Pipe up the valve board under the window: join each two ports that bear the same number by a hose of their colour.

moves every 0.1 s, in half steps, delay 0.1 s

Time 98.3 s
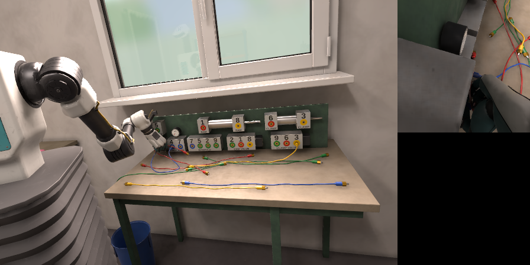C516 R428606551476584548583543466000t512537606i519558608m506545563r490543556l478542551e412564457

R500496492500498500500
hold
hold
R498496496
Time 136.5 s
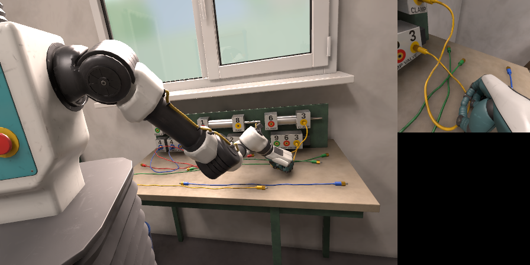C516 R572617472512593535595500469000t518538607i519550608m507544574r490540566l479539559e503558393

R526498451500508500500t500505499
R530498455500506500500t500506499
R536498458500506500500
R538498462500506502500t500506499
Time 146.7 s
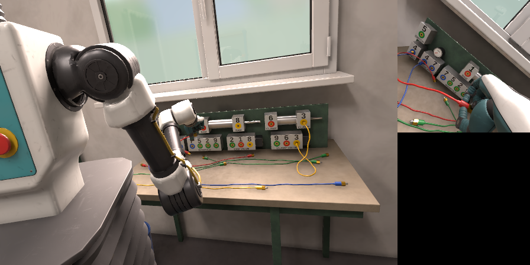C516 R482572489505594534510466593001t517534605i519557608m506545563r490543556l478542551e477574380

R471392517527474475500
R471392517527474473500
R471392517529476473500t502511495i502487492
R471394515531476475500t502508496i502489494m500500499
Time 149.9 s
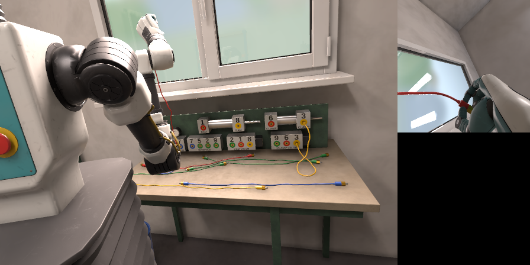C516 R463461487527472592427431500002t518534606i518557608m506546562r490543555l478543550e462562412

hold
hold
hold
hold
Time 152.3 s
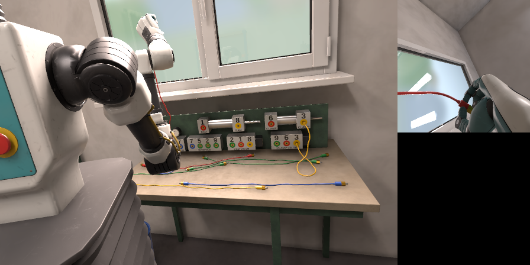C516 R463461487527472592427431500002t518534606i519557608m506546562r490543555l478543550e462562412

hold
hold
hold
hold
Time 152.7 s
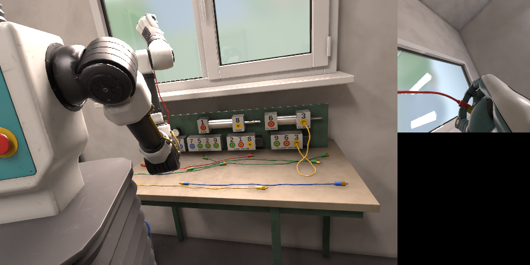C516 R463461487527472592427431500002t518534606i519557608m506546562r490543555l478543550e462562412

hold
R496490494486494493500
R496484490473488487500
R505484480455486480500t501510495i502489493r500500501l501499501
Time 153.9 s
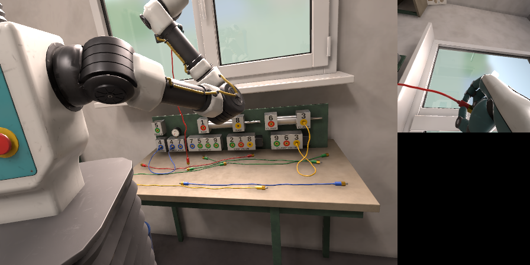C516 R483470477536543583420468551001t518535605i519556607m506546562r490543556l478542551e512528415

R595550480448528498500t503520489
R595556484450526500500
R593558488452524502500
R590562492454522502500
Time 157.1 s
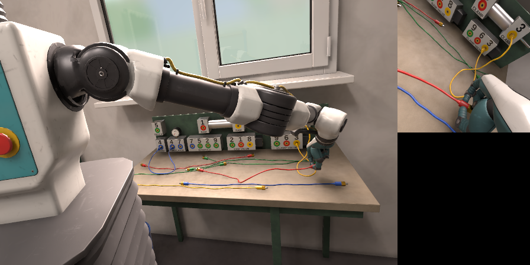C516 R592606442496600491515509598001t519535605i519556607m506546562r490543556l478542551e533527375

R501532482510520504500t502508497i502490494
R501528482510518502500
R503524484510518502500i500489493r500499500
R501520484506516502500
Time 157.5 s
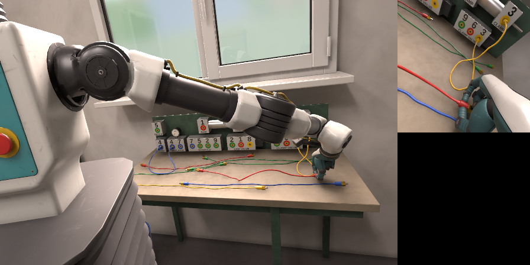C516 R593614439493600500528502596002t519534606i520557608m506546562r489544555l478543550e532531374

R499512488504512500500
R496504494
Rt501511495i496490495m500499501l500499501
R496494498500500500500
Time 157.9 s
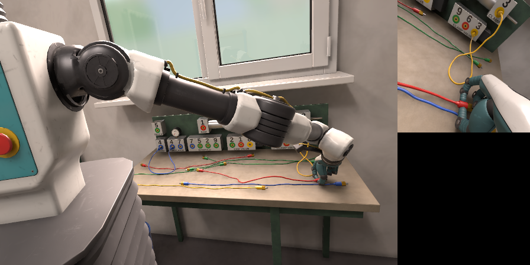C516 R594617438492600503535500594002t518534606i525556608m506546562r490543555l478543550e531532373

hold
hold
hold
hold
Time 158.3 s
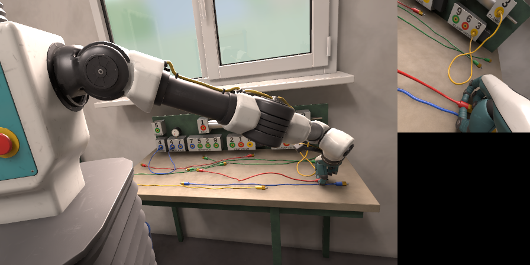C516 R594617438492600503535500594001t517534606i520556608m506545562r490543555l477542551e531532373

hold
hold
Ri501488493
Rt501508496i500491495m500500502r500499502l501500501
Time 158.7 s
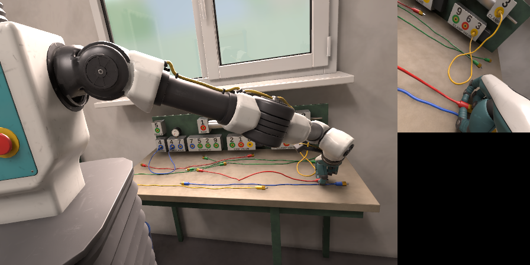C516 R594617437492600503534500594001t517534606i520556609m506545562r490543555l477542551e531532373

Rt501501499i500502498m500499506r500499504l501499504
Rt500494501i499509499m500501508r500498508l501498507
Rt500492502i499510500m500499509r500499505l501499504
Rt500491502i499509500m500500506l500500502
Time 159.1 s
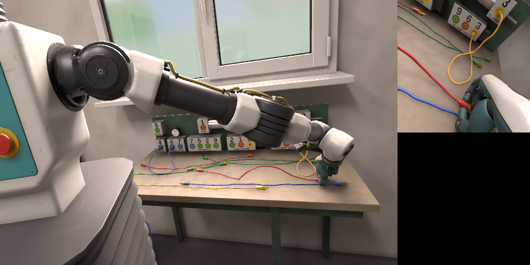C516 R594617437492600503534500594004t518533606i518560607m506544568r490541560l478540555e531532373

Rt499493500i499504500m500499503r500500502l500500502
hold
Rt500497499i500499500r500500502
R496488498r500500502l501500501
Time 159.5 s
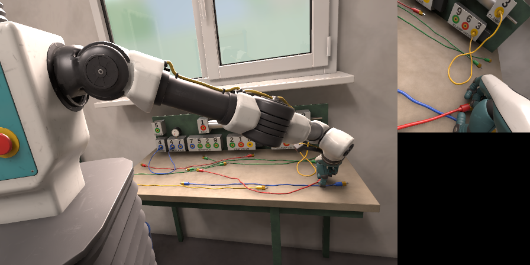C516 R594617437492600503534500594017t517524606i517568608m506543574r490541564l478540558e531532373

R500478498502502498500t500499500
R500460498t500501500r500499501l501499501
R492446498500500500500t500503500
R462442500492494510500
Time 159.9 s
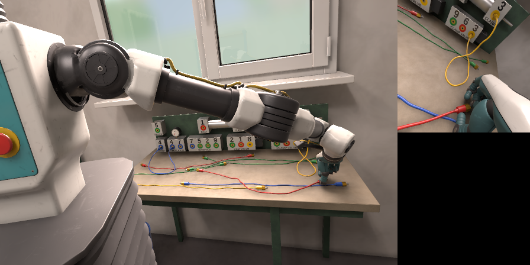C516 R595613437493600503535499594016t517524606i517567608m506543574r490540566l479539560e533530370

R428450505483490517500
R395462513479488525500
R381474517479486527500
R373484516481488527500
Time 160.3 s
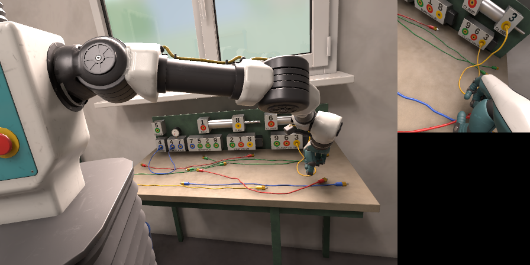C516 R580605439481598492528513595015t517526606i517567608m506543574r490540566l479539560e538514367

R369492512481488527500
R370498506483490525500
R372500502485490523500
R372500498485490521500
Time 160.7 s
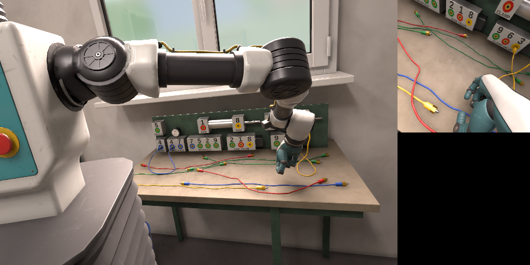C516 R555604441466591478517529594014t517526606i517567608m506543574r490540566l479539560e540506369

R370500498487492521500
R368498502491494520500
R370498508497494516500
R375498525505498512500
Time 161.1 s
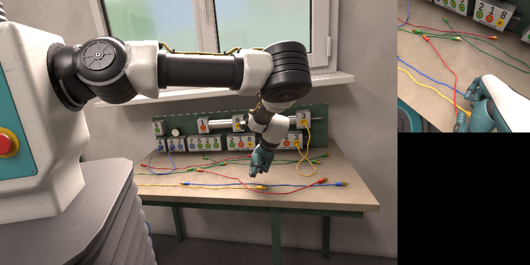C516 R529605441455584469508538592014t517526606i517567608m506543574r490540566l479539560e539508368

R382498543514504507500
R395500565520514501500
R406502582528522497500
R422504593530534493500
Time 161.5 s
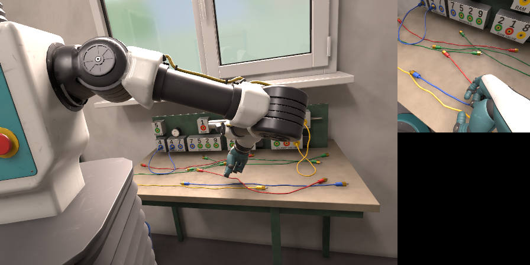C516 R508605451451585479510530595014t517526606i517567608m506543574r490540566l479539560e534527362

R432506595530542489500
R436506593527550487500
R436504585525554489500
R435500573520552491500
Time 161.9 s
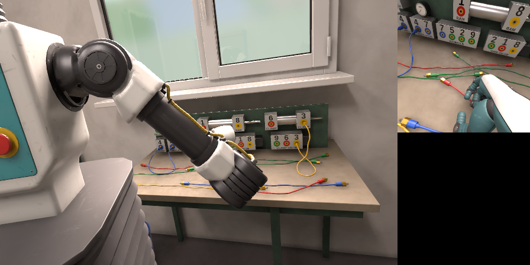C516 R494607470455589509538510592014t517526606i517567608m506543574r490540566l479539560e511559361

R440494555514546491500
R456492534508532492500
R477494513
hold
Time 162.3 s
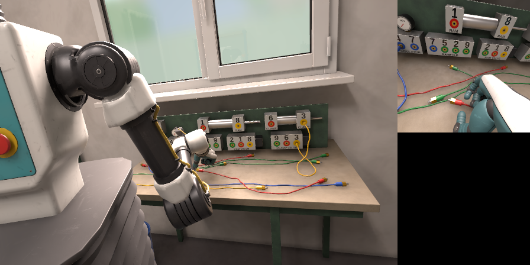C516 R484606481464589528562500578014t517526606i517567608m506543574r490540566l479539560e482574368

R500500498500500500500
hold
R498500500t500502500i500499500
R498506506t500503499i500496499l500500499
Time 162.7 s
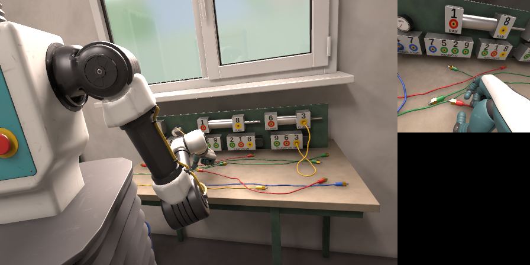C516 R484606481464589529563500578014t517526606i517567608m506543574r490540566l479539560e480575368

R499518516t500501500i500499500l500501500
R501530526t501504499i501496499m500500499r500500499l500500499
R503538530t500500501i500501501m500500501r500501500l500500501
R501538524m500500501
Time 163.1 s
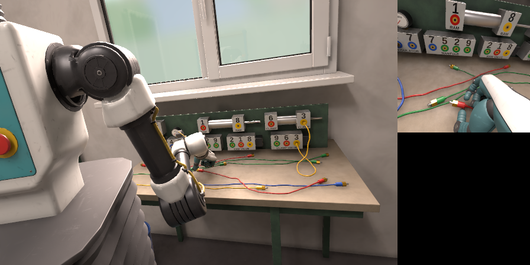C516 R485610485464589528562500578009t518529606i518564607m507543573r490540565l479539559e479575371

R499532514r500500501
R498524504t500499500
R498514500
R498506498
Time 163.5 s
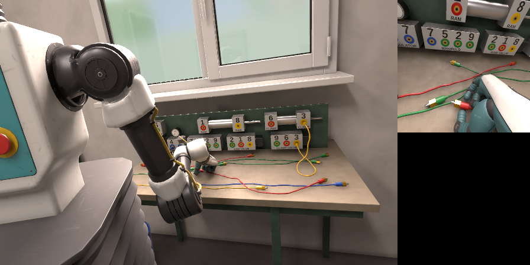C516 R485617488464589528562500578011t517528606i518566608m507543575r490540566l478539560e476575374

R500500498
hold
hold
Rt500505500i500495500
hold
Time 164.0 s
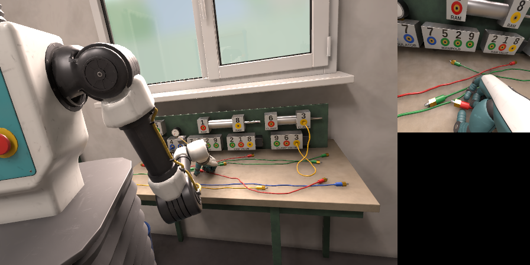C516 R485617488464589529562500578012t518528606i518566608m507543575r490540566l478539560e476575374

Ri500495500
Ri501494500
Rt500501500
Rt500502500i501494499
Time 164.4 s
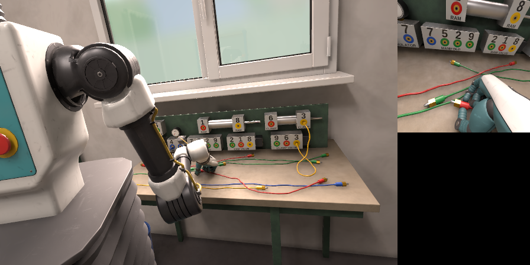C516 R485617488465589529562500578004t518533606i518560609m507543575r490540566l478539560e476575374

Rt500497500i500496499
Rt501506496i502492495m500500499r500500498l501500498
Rt502516491i503484490m500500497r500500497l501500497
Rt503523487i504480486r500500497
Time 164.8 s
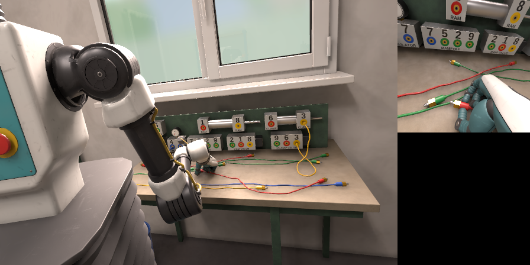C516 R485617488465589529563500578002t518533606i519557607m507543574r490540565l479539559e476575374

Rm500500497r500500497l501500497
Ri504480487m500500497r500500497
Rt503521487m500500497r500500497l501500498
Rm500500497r500500497l500500498
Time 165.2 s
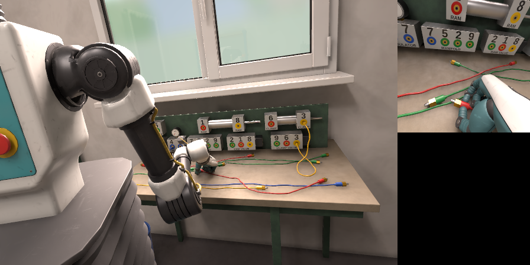C516 R485617488464589529562500578000t518535606i519557607m507543570r490540561l479539556e476575374

hold
Rt503522486i505479486m500500497r500501497l500500498
hold
R494496496498498500500m500500497l500501498
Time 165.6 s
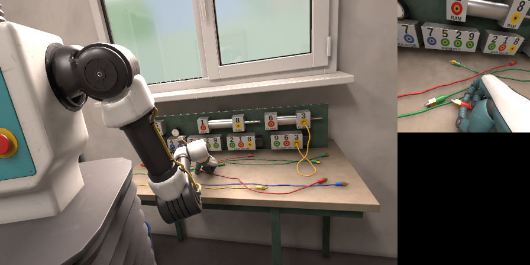C516 R485617488464589529562500578000t518535606i519557608m507544566r490540558l479539553e476575374

R488486491498494500500
R479474483500490500500m500501498r500501499l500501499
R469464477500486498500
R459468468500480498500
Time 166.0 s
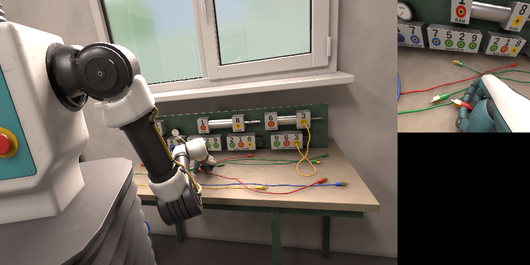C516 R483615486464589527560500580000t518535606i519556608m507544564r490541557l479540552e476575373

R450480464498474500500i505479485m500501499r499501499l500501499
R448496460498472500500
R448506462498474500500
R457516468500478500500
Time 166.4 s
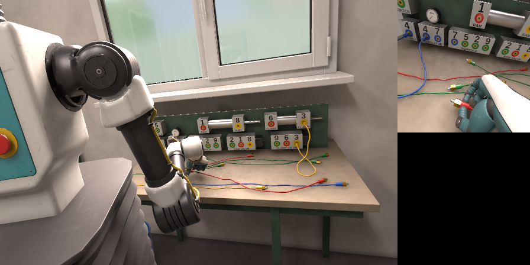C516 R474612479461590520547500588001t518535606i519556608m507545563r490542556l478541551e475576367

R469522479500484500500
R481524487500490500500
R488518491
R492512496500498500500
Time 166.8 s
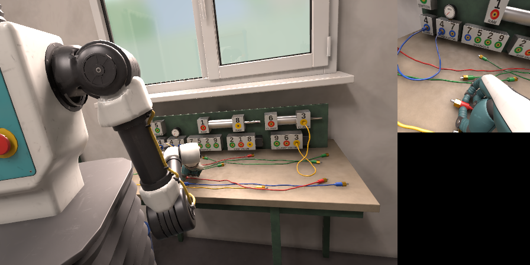C516 R467617474459590515535500594001t518535606i519556608m507545563r490542556l478541551e472577364

R496504498
hold
hold
Rt502513493i503487493
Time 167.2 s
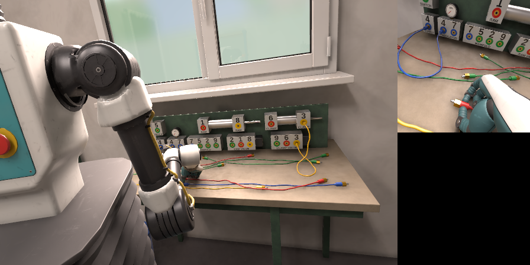C516 R467617474459590515535500594001t518535606i519556608m507545563r490542556l478541551e472577363

Rt500501500i500498500
Rt500498500i500502500
Rt500496501i500504500
Rt500493500i499508499m500499502r500499502l500499501
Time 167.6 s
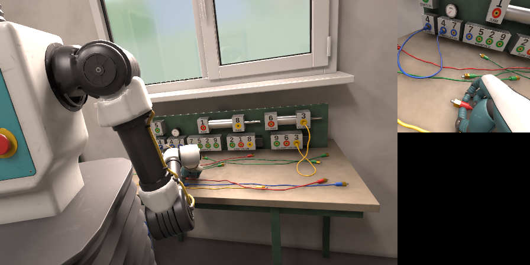C516 R467617474459590515535500594004t518533606i518558608m507545563r490542556l478541551e472577363

Rt499492501i499509500m500498506r500499504l500499503
Rt499493501i499508500m500498507l501497504
Rt499495500i499505500m500499507r500499506l501499505
R498496498t499499500i499501500m500500506r500499507l501499506
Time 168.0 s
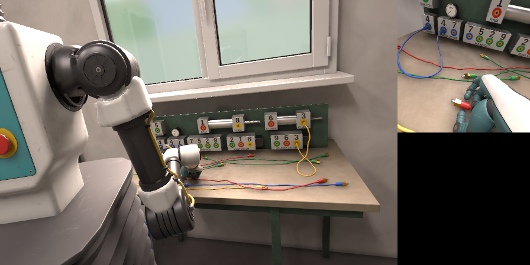C516 R467617474459590515535500594014t518526606i517568607m507543569r490541560l478539554e472577363

R498486500500498498500t500506498i501494498m500501503r500500504l501500504
R500470500t501514496i503486495m500501499r500501499l500501500
R500450500498502500500t502521491i504481490m500500497r500500497l501500497
R506446498492512504500t500497502i499504503m500500502r500499502l500500501
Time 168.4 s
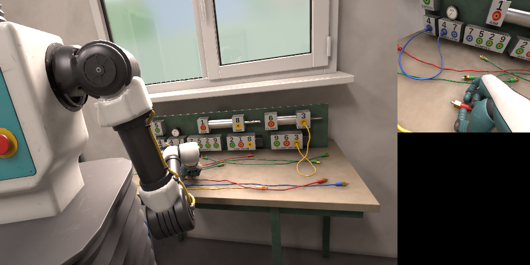C516 R467615474459590515534500594006t518532604i519562605m507544572r490541565l479539559e472577363

R516456501484532509500i497511506r500500502l500500502
R530474505479548513500r500500502l500500502
R540490510477560511500r500500501
R547498516482566507500
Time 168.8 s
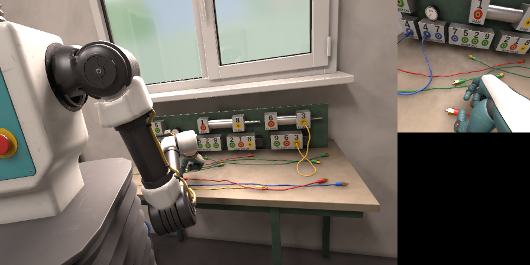C516 R471607474457589515554513583010t518529606i518565608m507544574r490540565l478539559e473577366

R551498520484568503500
R553496520488568501500
R553496518490570500500
R549498514492570498500
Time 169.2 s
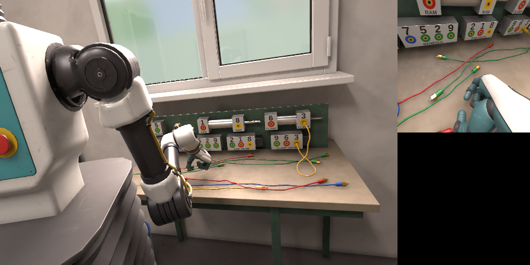C516 R480607478462589523582521554011t518529606i518566608m507544574r490540566l479539559e470576374

R548498512492570496500
R544498508492568494500
R540498504494568494500
R534498499496570492500
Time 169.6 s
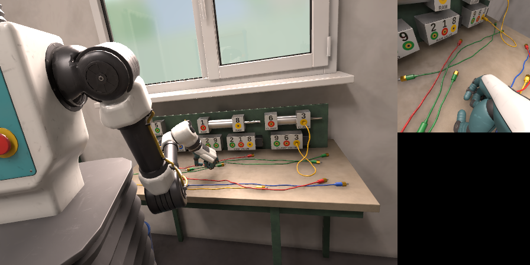C516 R491608481477592533597521510011t518529606i518566608m507544574r490540566l479539559e467575384

R528498495496570492500
R522498491497568488500
R517498485497568486500
R509500480497568484500
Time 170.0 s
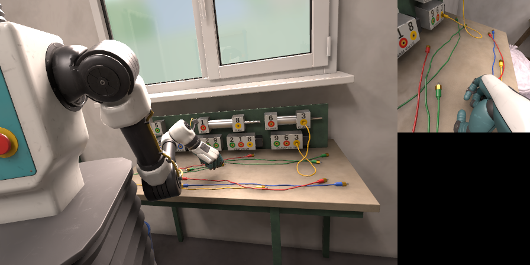C516 R499608480502593536590514459011t518529606i518566608m507544574r490540566l479539559e463572394

R505496476497568482500
R499494476497560480500
R497492478497548482500
R495494484497532486500
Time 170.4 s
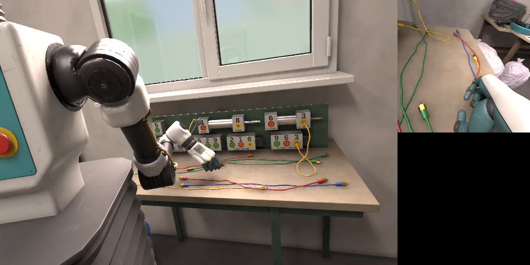C516 R500608476527592528565503424011t518529606i518566608m507544574r490540566l479539559e459568402

R496494492498516492500
hold
hold
hold
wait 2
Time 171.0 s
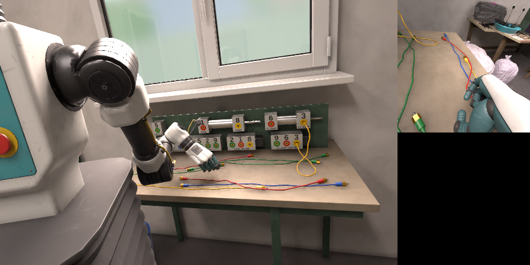C516 R500607474535591523557499418011t518529606i518566608m507544574r490540566l479539559e457566406

R500498498
hold
hold
R500496500
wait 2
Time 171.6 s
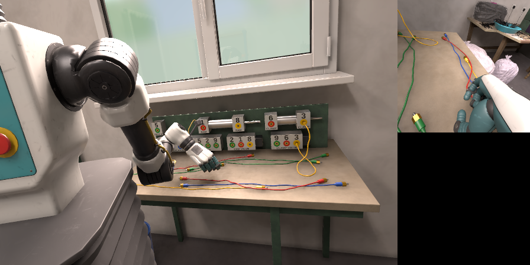C516 R501607474535591523557499418011t518529606i518566608m507544574r490540566l479539559e457566406

B502500500
B510499500
B521497500
B531495499
